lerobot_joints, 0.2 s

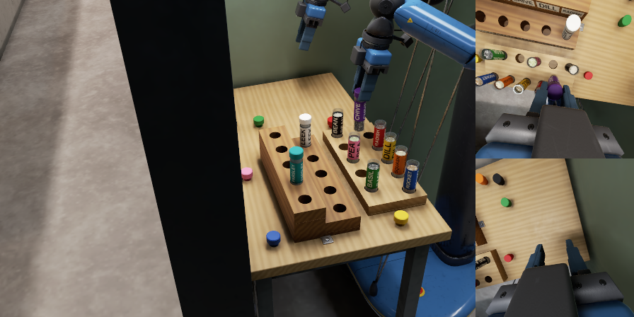R joints 9 -23 136 0 -96 0, 341 -256 175, 29 -4 -96, -15 -99 0, 44. L joints -34 -18 135 -6 -107 30, 308 89 181, 20 -1 -98, -4 -100 0, 29. Torso joints 843. Base. Camera 808 1117 832, -14 -79 -60, -97 23 -8
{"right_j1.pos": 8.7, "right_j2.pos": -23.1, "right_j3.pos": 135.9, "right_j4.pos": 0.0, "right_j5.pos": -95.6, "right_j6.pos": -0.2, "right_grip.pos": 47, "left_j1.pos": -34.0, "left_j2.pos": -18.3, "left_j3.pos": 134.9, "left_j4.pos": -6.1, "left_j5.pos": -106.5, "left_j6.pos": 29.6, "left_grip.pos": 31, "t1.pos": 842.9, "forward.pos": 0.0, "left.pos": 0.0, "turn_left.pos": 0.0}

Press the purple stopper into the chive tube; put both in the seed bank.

{"right_j1.pos": 8.7, "right_j2.pos": -23.1, "right_j3.pos": 135.9, "right_j4.pos": 0.0, "right_j5.pos": -95.6, "right_j6.pos": -0.2, "right_grip.pos": 47, "left_j1.pos": -24.3, "left_j2.pos": -12.6, "left_j3.pos": 132.4, "left_j4.pos": -4.4, "left_j5.pos": -108.9, "left_j6.pos": 20.3, "left_grip.pos": 21, "t1.pos": 843.0, "forward.pos": -0.1, "left.pos": 0.0, "turn_left.pos": 0.0}
